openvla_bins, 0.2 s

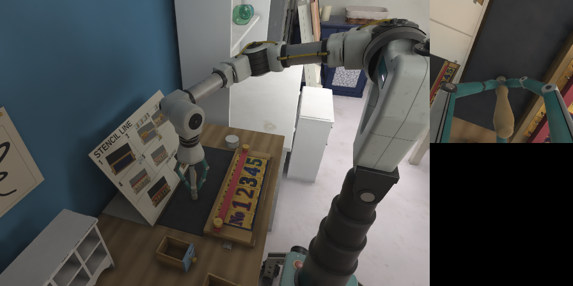R -72 160 909, 2 80 60, 92 22 -32, 16, tips 0 -13 198, 12 7 199, -13 8 199. Base. Camera 716, -2 -80 -60

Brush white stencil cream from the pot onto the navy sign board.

128 125 126 128 128 128 1 128 128 128 128 128 128 128 128 128 128 128 128
